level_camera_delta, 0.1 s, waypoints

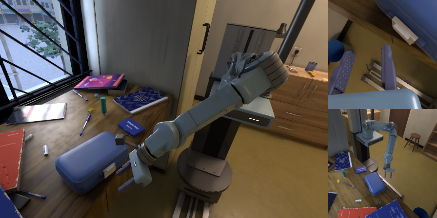R -82 466 342, -71 66 -25, -33 0 94, 45. Base. Camera 527, 6 54 84, 99 -11 0

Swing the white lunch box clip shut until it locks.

R544443467500500500500 B500500500
